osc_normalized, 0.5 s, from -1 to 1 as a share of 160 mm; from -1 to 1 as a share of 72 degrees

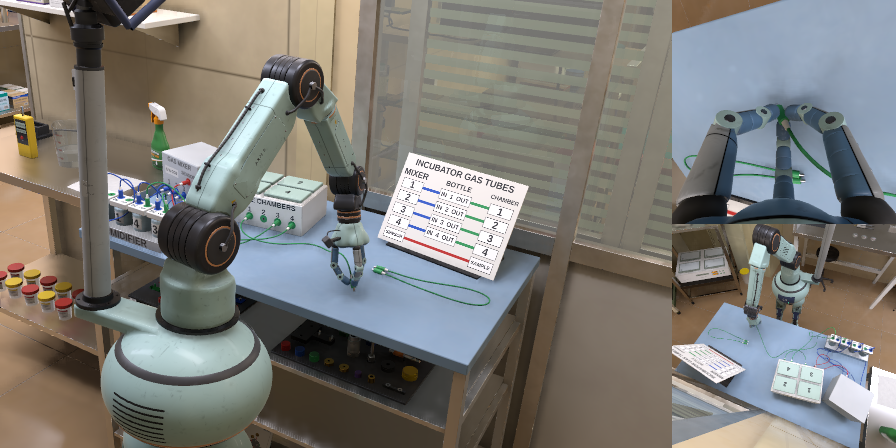R 413 -158 43, -18 -19 -97, 67 69 -26, 9, tips 0 -15 145, 10 5 146, -11 5 146. Base. Camera -1013 -704 897, 84 35 -42, 41 -91 5

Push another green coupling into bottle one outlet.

[0.004, 0.144, 0.198, 0.024, -0.019, 0.007, 0.99, 0.000, 0.022, -0.018, -0.034, -0.010, -0.027, 0.033, -0.013, -0.026, 0.000, 0.000, 0.000]
